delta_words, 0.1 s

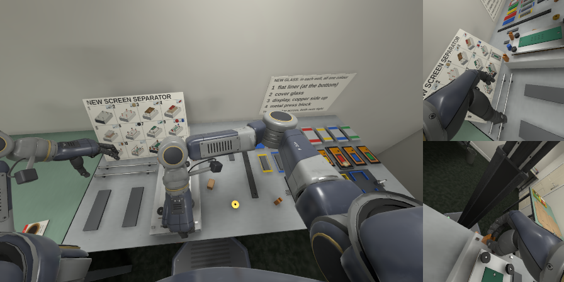R -66 484 76, 1 100 0, 7 -1 -100, 8, tips 16 33 124, 24 57 125, 7 56 125, -9 41 58, -21 40 52. L -393 450 247, 0 100 0, -69 0 -72, 86, tips 15 4 125, 23 -97 126, 7 -97 125, -10 -40 66, -22 -39 60. Base. Head -6 52. Camera 622, 0 78 62, 100 0 0

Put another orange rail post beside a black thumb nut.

R left 51 up 5 near 5 ccw 1 close 8t501515495i499494498m499492496r499501499l500501499 L right 0 close 1t500500500i500500500m500501500r500500500l500500500 B500500500
